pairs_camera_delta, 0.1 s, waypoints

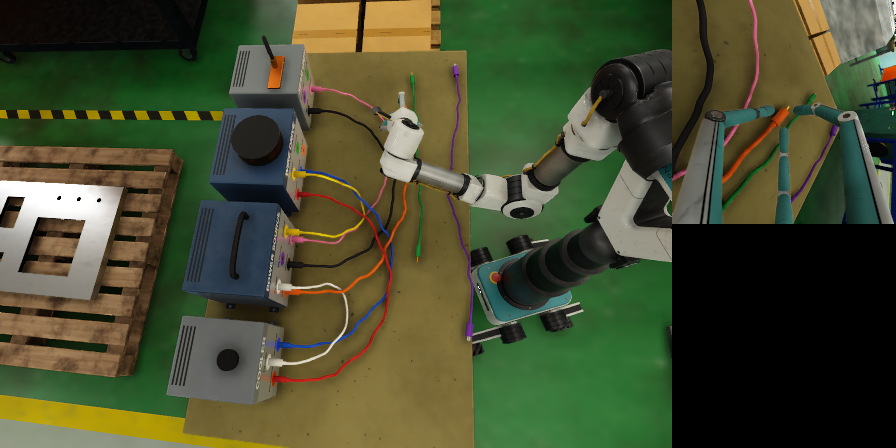R 200 -353 1189, 11 -49 86, 83 -43 -35, 34, tips 0 -24 199, 20 12 199, -20 12 199. Base. Camera 1089, -12 -32 -94

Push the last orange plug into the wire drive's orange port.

position x=+17 y=-11 z=+34 rotation rx=-0.1 ry=+0.5 rz=+2.1 grip=-1 thumb thumb_x=+0 thumb_y=+1 thumb_z=+0 index index_x=+0 index_y=+0 index_z=+0 middle middle_x=+0 middle_y=+0 middle_z=+0 | base forward=+0 left=+1 turn_left=+0.0
